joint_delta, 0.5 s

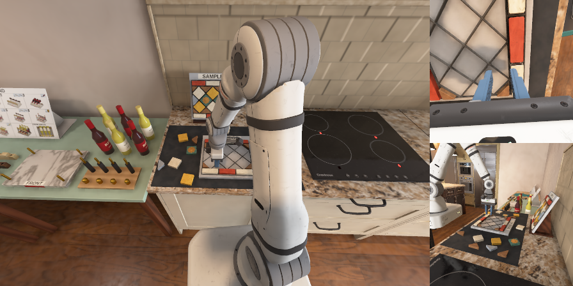R joints -14 22 129 0 29 110, 448 98 972, 1 0 -100, -99 10 -1, 29. Torso joints 574. Base. Camera 2 144 1603, 66 -5 -75, -8 -100 0

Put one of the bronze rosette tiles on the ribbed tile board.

R431597315498591553529 B500500500
